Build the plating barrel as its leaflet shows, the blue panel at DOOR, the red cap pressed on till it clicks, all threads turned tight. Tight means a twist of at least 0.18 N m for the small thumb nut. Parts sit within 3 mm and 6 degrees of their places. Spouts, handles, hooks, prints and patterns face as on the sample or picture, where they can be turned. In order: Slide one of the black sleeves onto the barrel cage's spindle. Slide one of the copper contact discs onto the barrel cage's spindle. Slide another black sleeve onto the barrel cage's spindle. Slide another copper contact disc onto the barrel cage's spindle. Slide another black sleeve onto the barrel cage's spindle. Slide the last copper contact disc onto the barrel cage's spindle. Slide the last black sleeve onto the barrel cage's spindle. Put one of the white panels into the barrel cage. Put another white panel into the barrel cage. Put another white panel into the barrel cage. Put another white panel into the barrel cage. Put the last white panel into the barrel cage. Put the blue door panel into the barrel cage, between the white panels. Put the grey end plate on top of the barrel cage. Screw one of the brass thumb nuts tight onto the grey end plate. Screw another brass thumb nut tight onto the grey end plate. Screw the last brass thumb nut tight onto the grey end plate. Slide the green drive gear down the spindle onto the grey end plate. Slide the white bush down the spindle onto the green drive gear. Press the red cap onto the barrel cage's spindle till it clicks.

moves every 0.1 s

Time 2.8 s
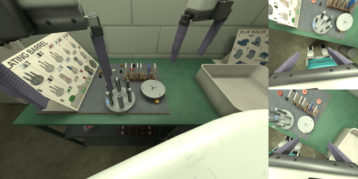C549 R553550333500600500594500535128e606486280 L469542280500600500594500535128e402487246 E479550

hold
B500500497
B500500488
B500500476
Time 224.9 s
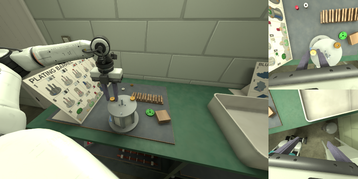C538 R615554246500600500584500446128e604491172 L471587336500600500599500487034e399530317 E532538

L500499500
L500495500500502500500
L501490504500502500509
L505486516502500500500
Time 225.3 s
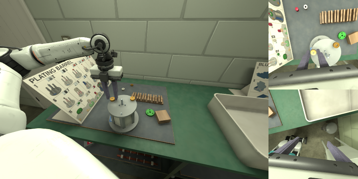C538 R615554246500600500584500446128e604491172 L471584338500600501599500486034e399530317 E532538

L509487529504498500500
L511499540505497499500
L513511547506497499500
L514516550506497500500
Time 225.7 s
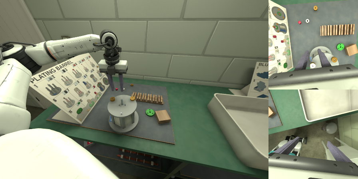C538 R615554246500600500584500446128e604491172 L477585356501600508600500490043e406528321 E532538

L514517550506497500500e522498512
L514517549507497499500e522499511
L514516550508497499500e523502511
L513517550507497499500e527503512
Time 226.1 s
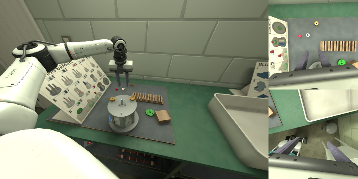C538 R615554246500600500584500446128e604491172 L483592378501599517600500495043e417528327 E532538

L513517550507497500500
L514517550508496500500
L514516550508496499500
L514516550507497499500
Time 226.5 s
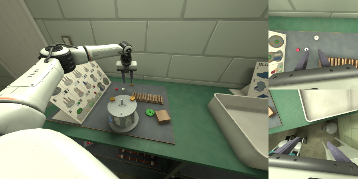C538 R615554246500600500584500446128e604491172 L489599400500597526600500500043e431531332 E532538

L514517549507497500500
L512521543507497500500
L510523535506498500500
L506520522
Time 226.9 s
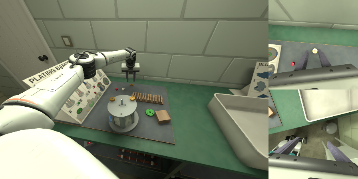C538 R615554246500600500584500446128e604491172 L494608417499595532600500504043e450538333 E532538

L503515510
L500508504
L500503501
hold
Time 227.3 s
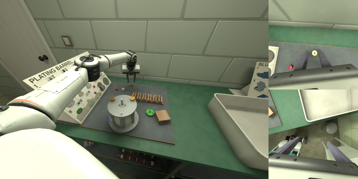C538 R615554246500600500584500446128e604491172 L494611418499594533600500504043e454540333 E532538

hold
L502503499501500500500
L504507498
L504513498
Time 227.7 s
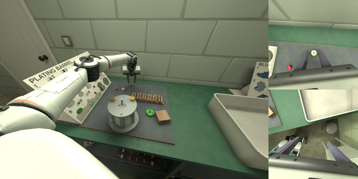C538 R615554246500600500584500446128e604491172 L495613418499594534600500504043e453541333 E532538

L502516500
L500514500
L500509500
hold
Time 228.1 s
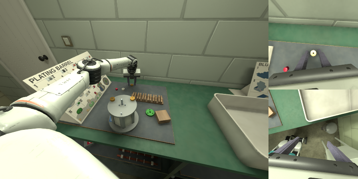C538 R615554246500600500584500446128e604491172 L495619418499594534600500504043e454544333 E532538

hold
L500500500500501500476
hold
hold
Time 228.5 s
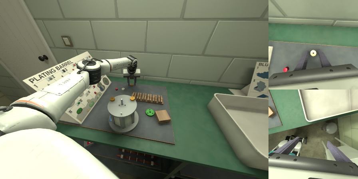C538 R615554246500600500584500446128e604491172 L495619418499594534600500503043e454544333 E532538

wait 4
L500500500500500500492
hold
hold
L500493500
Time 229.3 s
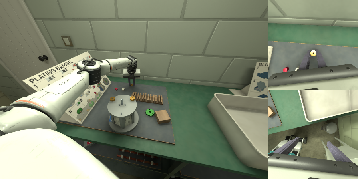C538 R615554246500600500584500446128e604491172 L495619418499594534600500503025e454544333 E532538

L500485498500498500500
L498476490500493500500
L497470480500487500500
L495470467500479500500
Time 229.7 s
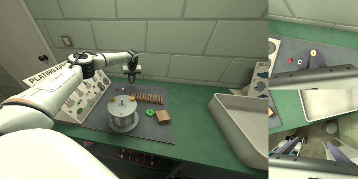C538 R615554246500600500584500446128e604491172 L495609413496594535599500514025e449538333 E532538

L494474458500472500500
L493477454499469500500
L493478452499469500500e494481498
L494478452499469500500
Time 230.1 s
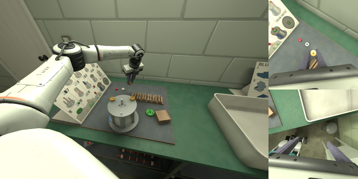C538 R615554246500600500584500446128e604491172 L492598394481594530584499555025e442529332 E532538

L494477451499469500500
L494478451498469500500
L495478451498468500500
L495477451499468500500e499486497
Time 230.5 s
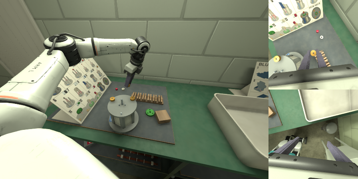C538 R615554246500600500584500446128e604491172 L489587370470594516544499590025e440523331 E532538

L496477451499469500500e498478494
L496477451499469500500e498470490
L496477450499469500500e497468488
L497477450499469500500e494475489
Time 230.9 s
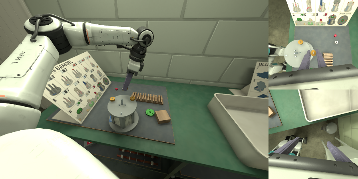C538 R615554246500600500584500446128e604491172 L487578351466594503505498600025e438511327 E532538

L497478450499468500500e490483491
L498480450498468500500e488489493
L498483450498468500500e486490493
L499491450499468500500e483493493
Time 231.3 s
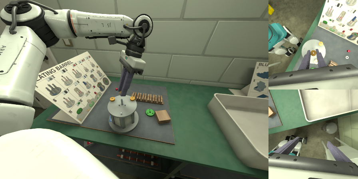C538 R615554246500600500584500446128e604491172 L485569327470594485452499588025e432505324 E532538

L499502452499470499500e482497494
L499518463499476499500e485504498
L500530476499484500500e491509502
L501528488498492500500
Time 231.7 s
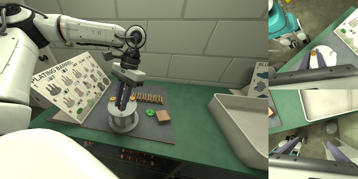C538 R615554246500600500584500446128e604491172 L484578313476594476428499569025e426506323 E532538

L501518496
L501508499e499509504
Le499505502
hold
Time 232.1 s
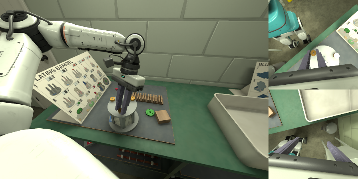C538 R615554246500600500584500446128e604491172 L484581312477594475427500569025e426509324 E532538

hold
L500500500
L499502501
L499503502
L499505501
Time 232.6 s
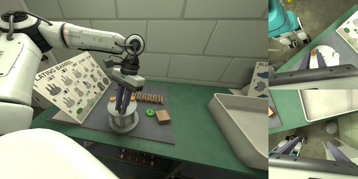C538 R615554246500600500584500446128e604491172 L484582313477594475427500569025e426510324 E532538

L500505500
L500505500
L500505500
L500506500
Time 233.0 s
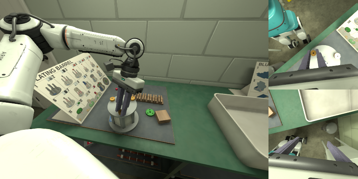C538 R615554246500600500584500446128e604491172 L484584313476594475427500569025e426511325 E532538

L500504500
L500502500
hold
hold
L500500500
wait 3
L500500500500500500512
hold
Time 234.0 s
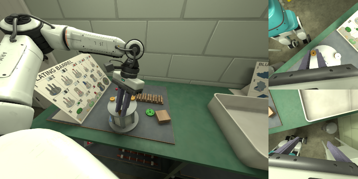C538 R615554246500600500584500446128e604491172 L484585313476594475427500569025e426511325 E532538

hold
hold
hold
hold
L500500500501498500500
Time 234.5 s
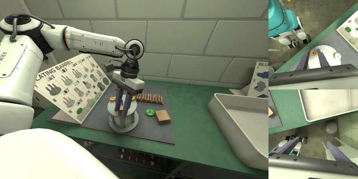C538 R615554246500600500584500446128e604491172 L484585313476594475427500569037e426511325 E532538

L501499500502492499500
L502499500503484498500
L502500500505472496500
L503501500508461496500
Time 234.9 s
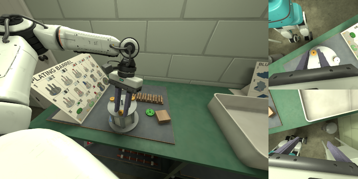C538 R615554246500600500584500446128e603491172 L485585312486596475412500548037e419512323 E532538

L502501500510455497500e472498486
L502500501510453499500
L501500501510453501500
L500500502510453502500e491502495
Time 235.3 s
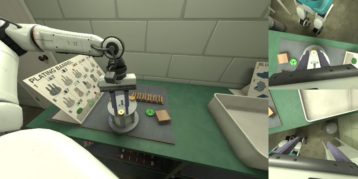C538 R615554246500600500584500446128e604491172 L486585313502599487402499479037e409511318 E532538

L499500502509456503500
L499501502507462504500
L499502501505474504500
L499503500502486503500
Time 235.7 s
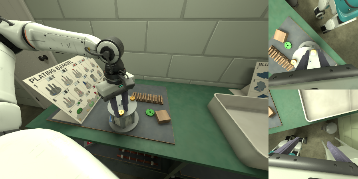C538 R615554246500600500584500446128e604491172 L485585314501600500428501431037e410509317 E532538

L499502500500494501500
hold
hold
hold
L500500500500500500463
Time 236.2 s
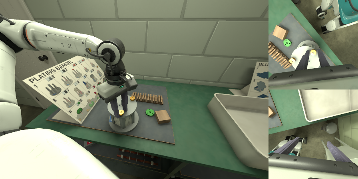C538 R615554246500600500584500446128e604491172 L485586314500600500432500427037e410508317 E532538

hold
hold
hold
hold
hold
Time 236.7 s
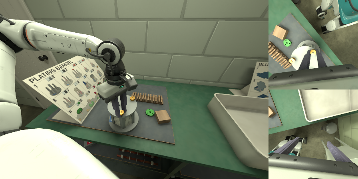C538 R615554246500600500584500446128e604491172 L485586314500600500432500427025e410508317 E532538

L500500500500509500500
L500500500500530500500
L500500500500547500500e500504502
L500500500500553500500
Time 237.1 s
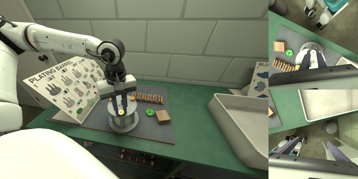C538 R615554246500600500584500446128e604491172 L485586313500600500405500470025e410510318 E532538

L500500500500554500500
L500500500500554500500
L500500500500554500500e500503501
L500500500501554500500
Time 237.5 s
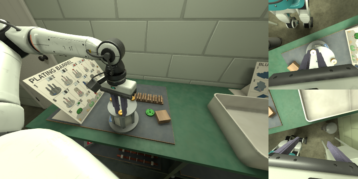C538 R615554246500600500584500446128e604491172 L485586314500600500413500550025e410513319 E532538

L500500500501554500500
L500500500500554500500
L500500500500554500500e501504502
L500500500501554500500
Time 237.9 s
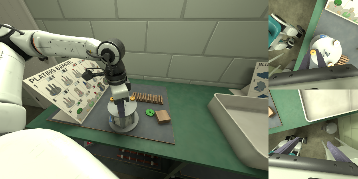C538 R615554246500600500584500446128e604491172 L485586313500600500478500598025e410516320 E532538

L500500500501554500500
L500500500501554500500
L500500500501554500500e501501500
L500500500501554500500
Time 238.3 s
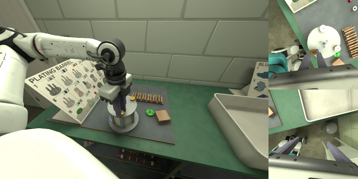C538 R615554246500600500584500446128e604491172 L485586313500600500557500582025e410517321 E532538

L500500500501554500500
L500500500501554500500
L500500500501554500500e501503501
L500500500501554500500
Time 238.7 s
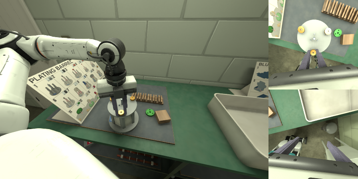C538 R615554246500600500584500446128e604491172 L485586313500600500599500514025e410520322 E532538

L500500500501554500500
L500500500501554500500e500503501
L500500500500554500500
L500500500500554500500
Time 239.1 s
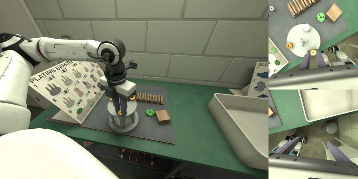C538 R615554246500600500584500446128e604491172 L485586313500600500577500436025e410522322 E532538

L500500500501554500500e500503501
L500500500500554500500
L500500500500545500500
L500500500501524500500
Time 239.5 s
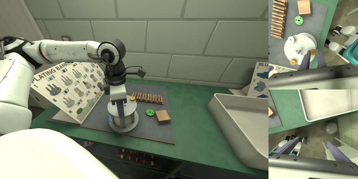C538 R615554246500600500584500446128e604491172 L485586313500600500517500401025e411524323 E532538

L500500500500507500500
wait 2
L500500500500500500510
L500499500500500500509
hold
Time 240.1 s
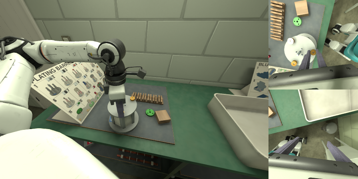C538 R615554246500600500584500446128e604491172 L485586313500600500514500401025e411524323 E532538

hold
hold
hold
L501501500500492500500
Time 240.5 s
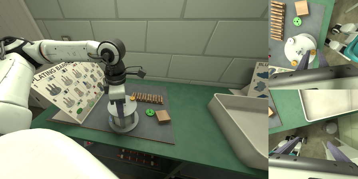C538 R615554246500600500584500446128e604491172 L485586313500600500516500401034e411524323 E532538

L500501500500472500500e500494498
L500500500500455500500
L500499500500449500500
L500500500500449500500
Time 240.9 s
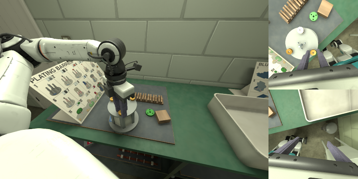C538 R615554246500600500584500446128e604491172 L485586314500600500567500426034e411522323 E532538

L500500500500449500500e499497499
L500500500500449499500
L500500500500449499500e499494497
L500500500500449500500
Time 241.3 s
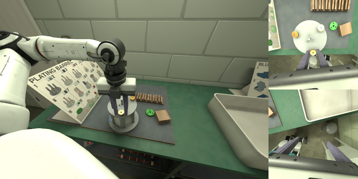C538 R615554246500600500584500446128e604491172 L485586314500600500600500504034e410520322 E532538

L500500500500449500500
L500500500500449500500
L500500500500449500500e499494498
L500500500500449500500
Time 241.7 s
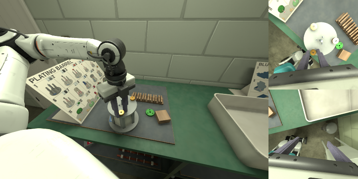C538 R615554246500600500584500446128e604491172 L485586314500600500568500573034e411518321 E532538

L500500500500449499500
L500500500500449499500e498495497
L500500500500449500500
L500500500500449500500
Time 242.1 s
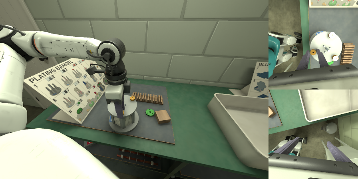C538 R615554246500600500584500446128e604491172 L485586314500600500496500600034e410516321 E532538

L500500500500449500500
L500500500500449500500e499492497
L500500500500448500500
L500500500501448500500
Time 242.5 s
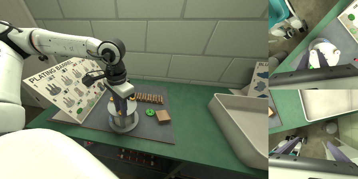C538 R615554246500600500584500446128e604491172 L485586314500600500426500567034e410514320 E532538

L500500500500449500500
L500500500500449499500e500494497
L500500500500449500500
L500500500500457500500
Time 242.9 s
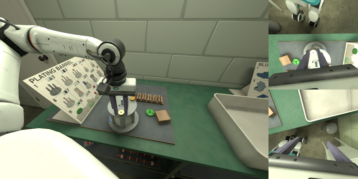C538 R615554246500600500584500446128e604491172 L485586314500600500400500497034e410512319 E532538

L500500500500477500500
hold
hold
L500500500500500500466
hold
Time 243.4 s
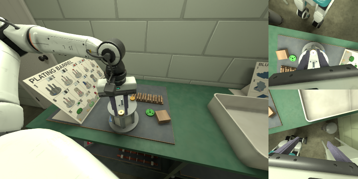C538 R615554246500600500584500446128e604491172 L485586313500600500401500485034e410511319 E532538

hold
hold
L500500500500509500500
L500500500500529500500e500501500
